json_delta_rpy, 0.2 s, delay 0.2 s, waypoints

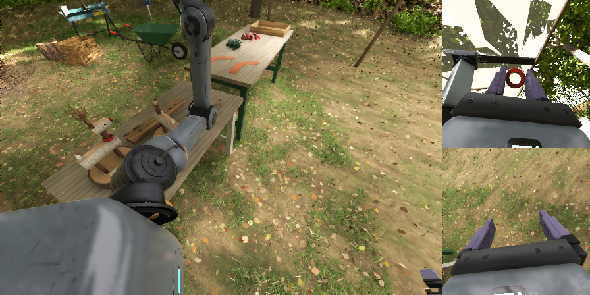R 732 -100 890, 75 16 -64, 10 -99 -13, 94. L 101 594 1586, -37 3 93, -70 64 -30, 40. Base. Head 80 52. Camera 173 74 1425, 11 61 -79, 98 -18 0

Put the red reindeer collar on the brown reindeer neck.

{"right": {"position": {"x": 0.0, "y": 0.2, "z": 0.3}, "rotation": {"roll": 0.0, "pitch": 0.4, "yaw": 0.1}}, "left": {"position": {"x": -92.1, "y": 14.4, "z": -39.8}, "rotation": {"roll": -0.9, "pitch": -15.4, "yaw": -8.9}, "grip": 0.33}, "base": {"forward": 0.6, "left": -0.1, "turn_left": 0.0}}
